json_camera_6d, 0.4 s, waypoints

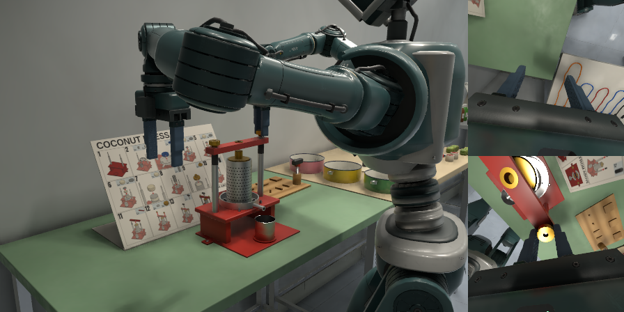R 78 -72 1182, 1 97 24, -43 -21 88, 27. L -132 0 777, 0 97 24, 70 17 -69, 70. Base. Camera 485, 0 -97 -24
{"right": {"position": [0.078, -0.072, 1.182], "rotation": [-0.904, 0.110, -0.414, -0.428, -0.213, 0.878], "gripper": 0.027}, "left": {"position": [-0.132, 0.000, 0.777], "rotation": [0.714, -0.167, 0.680, 0.700, 0.169, -0.694], "gripper": 0.070}, "base": [0.000, 0.000, 0.000]}

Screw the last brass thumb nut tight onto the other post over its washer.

{"right": {"position": [0.077, -0.072, 1.181], "rotation": [-0.907, -0.101, 0.410, 0.422, -0.216, 0.881], "gripper": 0.018}, "left": {"position": [-0.132, 0.000, 0.777], "rotation": [0.714, -0.167, 0.680, 0.700, 0.169, -0.694], "gripper": 0.070}, "base": [0.000, 0.000, 0.000]}
